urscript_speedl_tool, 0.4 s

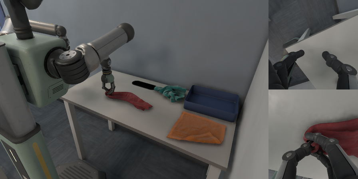R -193 687 1106, 3 100 -1, 100 -3 -6, 0, tips 0 -3 143, 23 -8 142, 0 13 150, -23 -5 143. L -503 591 1243, 0 100 0, 88 0 47, 42, tips 0 31 145, 23 -103 129, 0 -29 147, -23 -103 129. Base. Camera 726, -1 52 85, 100 1 0

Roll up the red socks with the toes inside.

speedl(in_tool([-0.004, -0.038, 0.020, 0.05, 0.02, -0.07]), a=5) # right
rq_move(215) # right
set_thumb([0.000, -0.086, 0.023]) # right
set_index([0.000, 0.079, 0.012]) # right
set_middle([0.000, 0.072, 0.013]) # right
set_ring([0.000, 0.062, 0.011]) # right
speedl(in_tool([0.000, 0.000, 0.000, 0.00, 0.00, 0.00]), a=5) # left
rq_move(170) # left
set_thumb([0.000, 0.000, 0.000]) # left
set_index([0.000, 0.000, 0.000]) # left
set_middle([0.000, 0.000, 0.000]) # left
set_ring([0.000, 0.000, 0.000]) # left
set_base([0.000, 0.000, 0.000])
